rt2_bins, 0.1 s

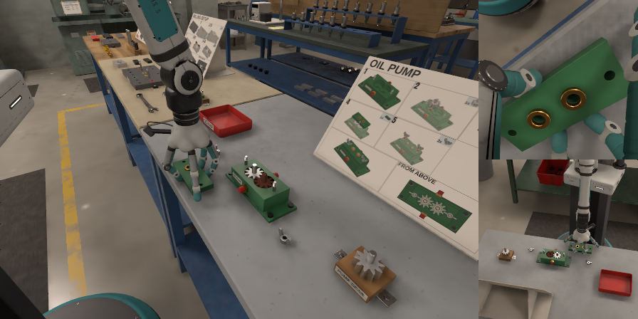R 477 143 15, 0 0 -100, 97 23 0, 58, tips 0 -39 146, 100 -32 140, 20 30 146, -20 30 146, -100 -33 140. Base. Camera 422 -411 432, 26 78 -57, 95 -31 0

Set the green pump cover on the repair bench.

0 128 128 128 128 128 128 156 128 127 128 128 128 128 129 129 128 127 129 128 128 128 128 128 128 128
